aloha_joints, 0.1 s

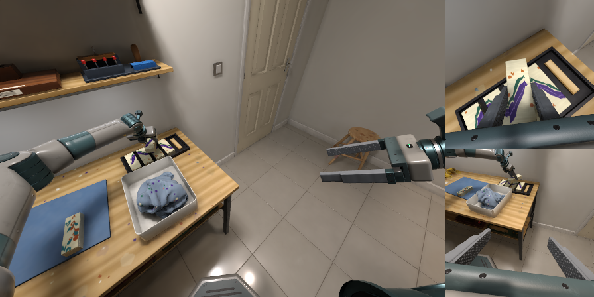R joints -2 57 44 139 -72 91 0, 394 -345 348, 47 63 -62, 74 -67 -12, 128. L joints 75 39 -85 72 -125 58 50, 852 354 100, 55 8 -83, 14 -99 0, 49. Torso joints 745. Base. Camera 137 -8 675, 73 -7 -68, -10 -100 0
[1.309, 0.689, -1.491, 1.259, -2.187, 1.005, 0.874, 0.39, -0.027, 0.991, 0.774, 2.433, -1.249, 1.585, -0.007, 1.00, 0.745, 0.000, 0.000, 0.000]

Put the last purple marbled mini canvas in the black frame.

[1.318, 0.467, -1.490, 1.066, -2.319, 1.171, 1.200, 0.29, -0.028, 0.989, 0.776, 2.433, -1.248, 1.586, -0.008, 1.00, 0.745, 0.000, 0.000, 0.000]
